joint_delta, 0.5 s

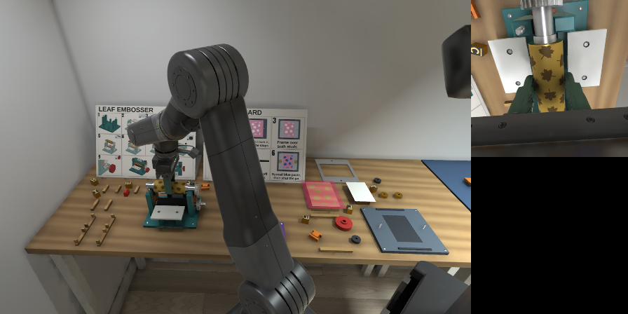R joints -4 31 86 3 60 136, 549 -22 124, 3 4 -100, -73 68 0, 37. Torso joints 438. Base. Camera -102 252 693, 63 -54 -56, -65 -76 0

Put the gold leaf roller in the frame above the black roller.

R495527511491469507490 B500500500
